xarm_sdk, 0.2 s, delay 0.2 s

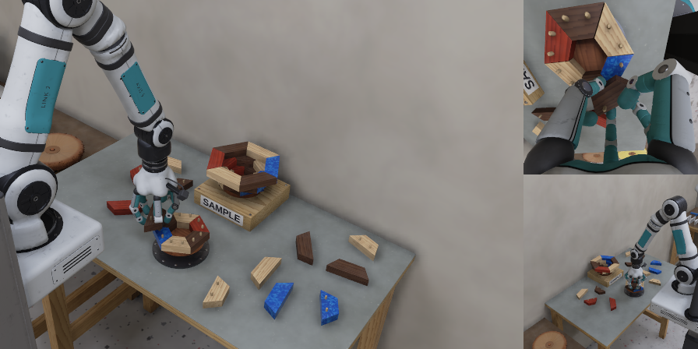R 402 -39 106, 0 0 -100, -45 89 0, 45, tips 0 -26 153, 26 -8 108, 19 27 150, -18 27 150, -25 -9 108. Base. Camera -464 -790 1048, 72 39 -58, 52 -85 8
arm.set_servo_cartesian([402.4, -39.4, 105.6, 179.8, 0.2, -153.3])
arm.set_gripper_position(242)
arm.move_thumb(0.0, -26.2, 152.8)
arm.move_index(25.7, -8.1, 108.2)
arm.move_middle(18.8, 26.8, 150.0)
arm.move_ring(-18.3, 26.7, 149.8)
arm.move_little(-25.3, -8.6, 108.3)
base.move(0.0, 0.0, 0.0)

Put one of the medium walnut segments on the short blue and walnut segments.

arm.set_servo_cartesian([402.7, -40.9, 104.1, 179.9, 0.1, -153.3])
arm.set_gripper_position(163)
arm.move_thumb(0.0, -23.0, 151.1)
arm.move_index(25.8, -8.1, 108.1)
arm.move_middle(18.4, 24.5, 149.6)
arm.move_ring(-17.1, 24.2, 148.8)
arm.move_little(-25.8, -8.7, 108.5)
base.move(-0.1, -0.1, 0.0)
